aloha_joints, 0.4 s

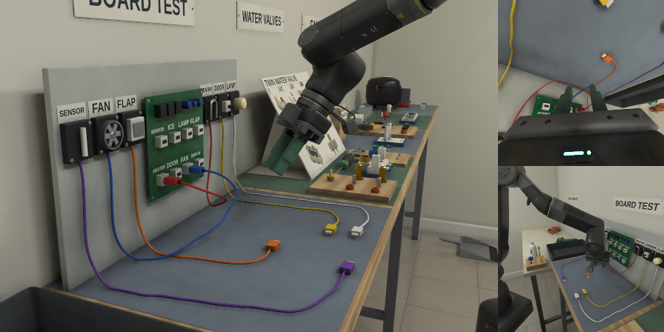R joints 58 31 84 39 53 -82, 396 -418 1010, 58 3 -82, -5 100 0, 33. Torso joints 453. Camera 713 402 1230, -30 -92 -24, -95 30 1
[1.007, 0.545, 1.461, 0.682, 0.926, -1.425, 0.30, 0.453]

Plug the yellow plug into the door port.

[1.106, 0.608, 1.431, 0.667, 1.192, -1.852, 0.30, 0.453]
